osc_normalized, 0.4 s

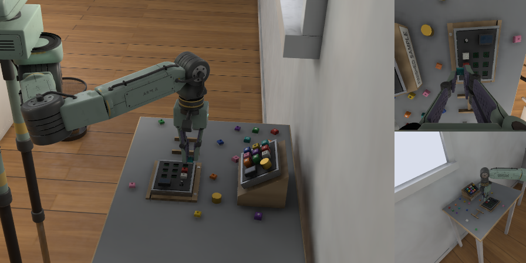R 641 -187 877, 1 0 -100, -99 17 -1, 15. Base. Camera 603 -1417 1694, 4 85 -52, 100 -3 2

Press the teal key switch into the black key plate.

[-0.060, 0.117, -0.045, -0.004, 0.000, 0.065, 0.85, 0.000, 0.000, 0.000]
